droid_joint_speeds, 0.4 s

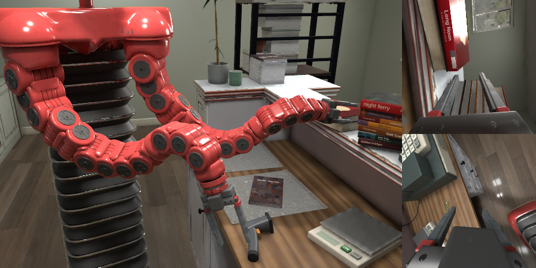R joints -29 16 -14 21 -27 -36 75, 591 217 210, 34 18 -92, -62 -70 -37, 64. L joints 55 14 0 22 -38 -20 -63, 388 833 402, 4 98 -19, 1 19 98, 49. Torso joints 770. Camera 1202 -182 778, -83 42 -36, 45 89 0

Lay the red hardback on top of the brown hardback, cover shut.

[0.00, 0.00, 0.00, 0.00, 0.00, 0.00, -0.01, 0.20, 0.14, 0.13, 0.07, -0.19, 0.14, 0.14, 0.12, 0.39, 0.000]
